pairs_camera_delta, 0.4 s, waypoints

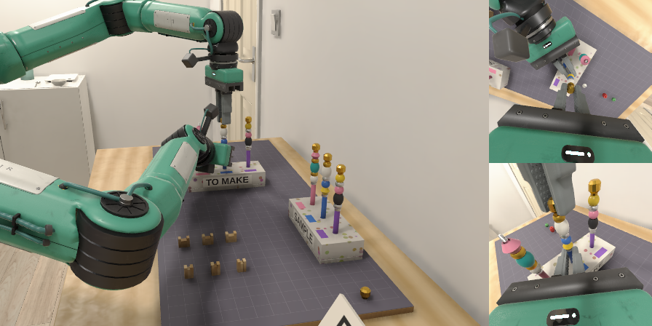R -51 -15 1083, 35 8 93, 92 14 -36, 8. L -49 -108 1051, 0 94 35, -48 -31 82, 15. Base. Camera 450, 0 -94 -35

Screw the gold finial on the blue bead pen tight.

R: position x=+1 y=+1 z=+0 rotation rx=+0.1 ry=+0.0 rz=+0.4 grip=-8 | L: position x=+0 y=+0 z=+0 rotation rx=+0.0 ry=+48.7 rz=+18.4 grip=-14 | base forward=+0 left=+0 turn_left=+0.0
